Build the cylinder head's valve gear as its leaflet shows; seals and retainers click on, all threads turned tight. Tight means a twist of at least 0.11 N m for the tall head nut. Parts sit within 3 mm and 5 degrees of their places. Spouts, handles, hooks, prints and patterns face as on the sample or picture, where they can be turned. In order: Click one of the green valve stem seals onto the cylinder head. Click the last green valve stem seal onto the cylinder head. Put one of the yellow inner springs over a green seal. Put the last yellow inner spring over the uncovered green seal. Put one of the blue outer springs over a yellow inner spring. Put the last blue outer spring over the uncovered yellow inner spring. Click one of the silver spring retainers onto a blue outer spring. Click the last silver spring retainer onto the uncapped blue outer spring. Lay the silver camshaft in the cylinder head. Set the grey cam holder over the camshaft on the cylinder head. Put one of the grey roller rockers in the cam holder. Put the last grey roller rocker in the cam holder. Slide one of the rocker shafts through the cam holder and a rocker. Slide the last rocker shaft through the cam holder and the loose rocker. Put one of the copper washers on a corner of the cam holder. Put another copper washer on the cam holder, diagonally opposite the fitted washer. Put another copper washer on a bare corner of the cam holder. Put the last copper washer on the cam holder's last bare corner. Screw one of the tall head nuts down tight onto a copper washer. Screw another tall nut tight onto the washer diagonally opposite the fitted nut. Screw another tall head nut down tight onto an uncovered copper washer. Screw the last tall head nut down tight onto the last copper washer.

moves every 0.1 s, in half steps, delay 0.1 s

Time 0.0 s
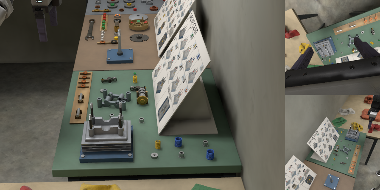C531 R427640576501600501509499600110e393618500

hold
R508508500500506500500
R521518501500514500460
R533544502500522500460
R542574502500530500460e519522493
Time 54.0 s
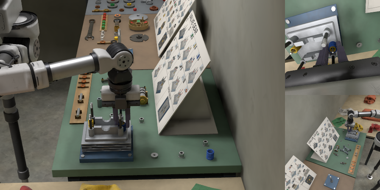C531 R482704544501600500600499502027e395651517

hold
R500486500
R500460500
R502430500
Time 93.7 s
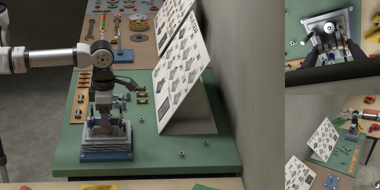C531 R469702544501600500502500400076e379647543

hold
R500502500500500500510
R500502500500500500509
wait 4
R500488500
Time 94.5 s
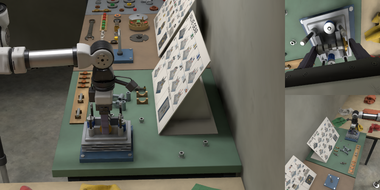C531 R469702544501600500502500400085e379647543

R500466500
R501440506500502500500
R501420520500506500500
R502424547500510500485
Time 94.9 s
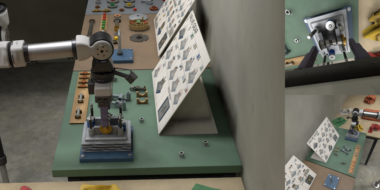C531 R470694545501600500501500400085e379644543

R500446574500510500500
R499476593500510500500
R499500601500510500500
R499520603502510501500
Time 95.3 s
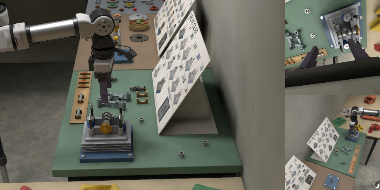C531 R470684558501600500495500400081e380636546

R501530601502510501500
R500538597500510500500
R499544595500510500500e534510504
R498550591502510500500e543538497
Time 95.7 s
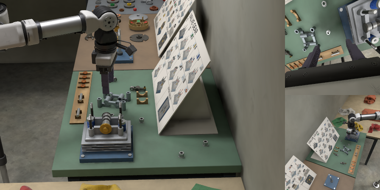C531 R469691582501600499486499401070e385635548

R500556589502510500500e547548496
R501560584502510500500
R499564579500510500500
R499562562500508500500
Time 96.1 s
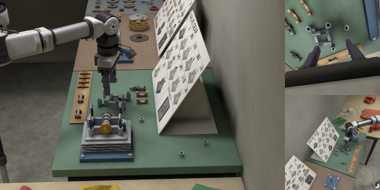C531 R470703600501600500479500402070e394642548

R500554541500506500500
R500536523502504500500
R500516508
R499504502
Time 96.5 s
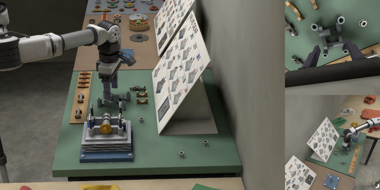C531 R470712608501600500475501403070e400645550

hold
hold
R500510498
R501520498
R501526498
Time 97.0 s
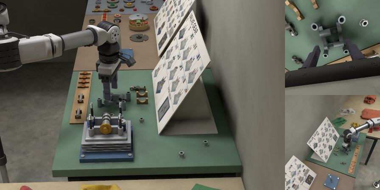C531 R469713608501600501475501403070e400646549

R501522498
R500514500
hold
hold
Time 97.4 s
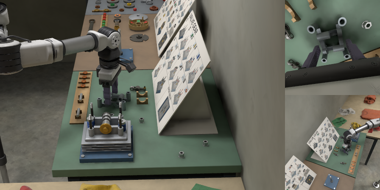C531 R470718607501600501475501403070e401648549

R500500500500500500460
R500500500500500500460
R500500500500500500460
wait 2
R500500500500500500460
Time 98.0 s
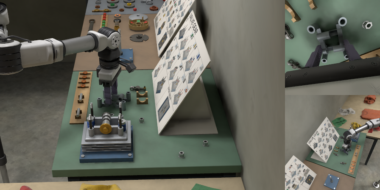C531 R470718607501600501475501403058e401648549

R500500500500500500490
R500500500500500500490
R500500500500500500490
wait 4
R499478490500498500500
R498456478500494500500
R498436459500492500500
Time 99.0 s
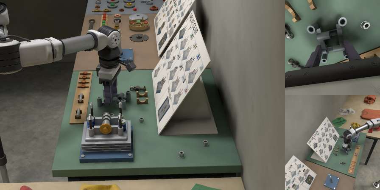C531 R470715606501600501476501403058e400647549

R498426443500492500500
R499424430500492500500
R497426424500490500500
R496430420500490500500
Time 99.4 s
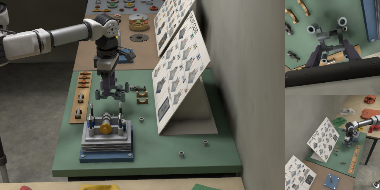C531 R469700594501600501482501402058e392642547

R498434418498490500500
R498436418498490500500
R497438416500490500500
R496440412500490500500
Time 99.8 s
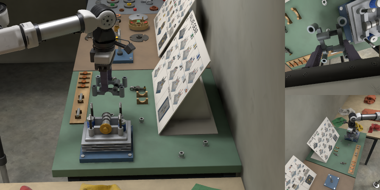C531 R468686577501600501490501401058e384638546

R498444410500490500500
R497450408498490500500
R497460408498490500500
R496490412500490500500
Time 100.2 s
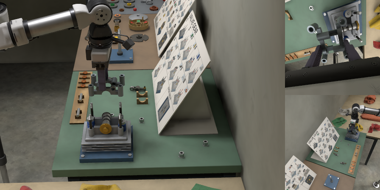C531 R467675558500600501497501400058e380636546

R497522424500492500500
R498542453
R500544484
R498530500
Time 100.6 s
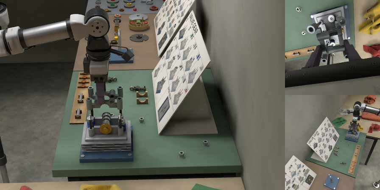C531 R467680545500600501502501400058e379639545

R499512502500498498500
hold
R500498500500500500500
hold
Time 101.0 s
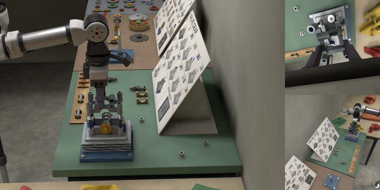C531 R467683545501600501503501400058e378641544

R500502502
R500506502
R500508500
R500510500
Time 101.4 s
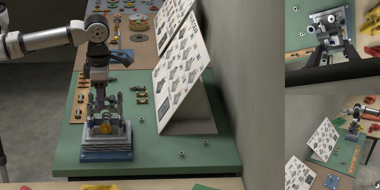C531 R467683545501600501502501400058e378642544

R500510500
R500510500
R500510500
R500510500
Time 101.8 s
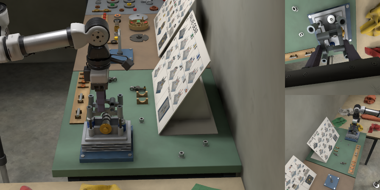C531 R467686545501600501502501400058e378643544

R500510500
R500510500
R500510500
R500510500
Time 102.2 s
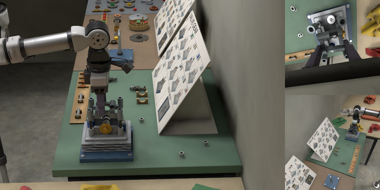C531 R467688545501600501502501400058e377644543

R500510500
R500510502
R500510502
R500510500
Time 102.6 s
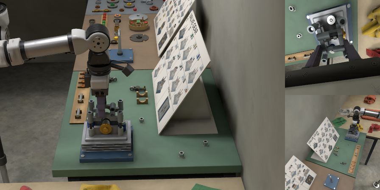C531 R467690545501600501502501400058e377645543

R500510500
R500510500
R500508500
R500510500
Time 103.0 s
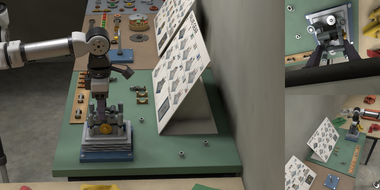C531 R467693545501600501502501400058e377646543

R500510500
R500510500
R500510500
R500510502
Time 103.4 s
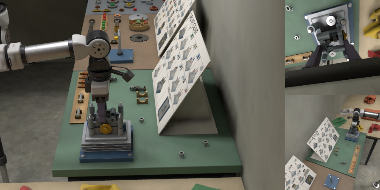C531 R467695545501600501502501400058e377647542

hold
hold
R500502500500500500510
R500502500500500500507
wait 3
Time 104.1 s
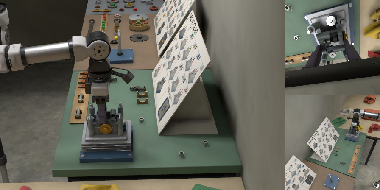C531 R467696545500600501502501400058e377648542

hold
R500496500
R500476502
R502458508500500500467
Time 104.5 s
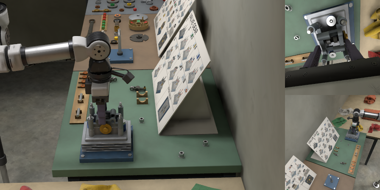C531 R467696545500600501502501400065e377647542

R512460540500502500500
R523476575500506500500
R531494597500506500500e539494509
R532508601500506500500
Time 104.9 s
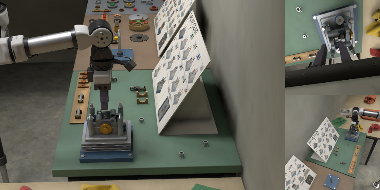C531 R469689553501600501500501400032e380643544

R530516602500506500500
R529522600500506500500
R529524600500506500500
R529526598500506500500
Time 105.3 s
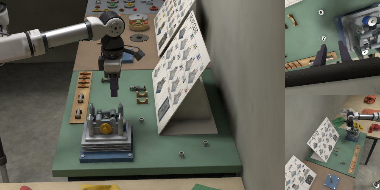C531 R476692574500600500496500400032e390643546

R529528598500506500500
R529530598502506500500
R531532597
R530534595500504500500
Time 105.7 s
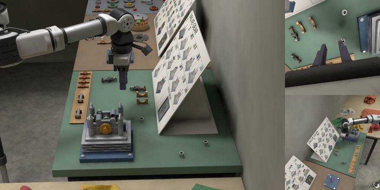C531 R481697593500600500492500400032e403643551

R528536596500506500500
R528540594500506498500
R527544590500506498500
R525546582500506500500
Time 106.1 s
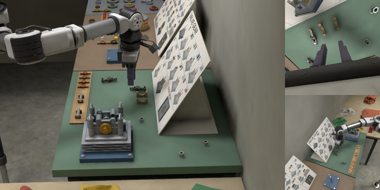C531 R488705615500600500488500401032e417645559

R520546561
R512540540502502500500
R505524519
hold
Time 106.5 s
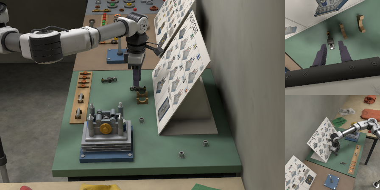C531 R492714629500600500485500401032e427649567

R500500500
hold
R502502500500502500500
R501514498
R500526498500502500500
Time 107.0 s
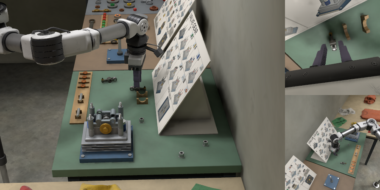C531 R492715630500600501485501401032e427650567

R500520500
R500508500
hold
R500500500500500500468
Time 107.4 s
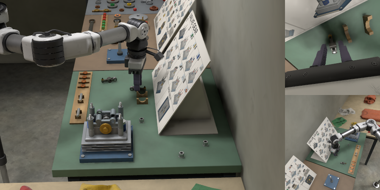C531 R493719630500600501483501401032e428651567

R500500500
hold
hold
hold
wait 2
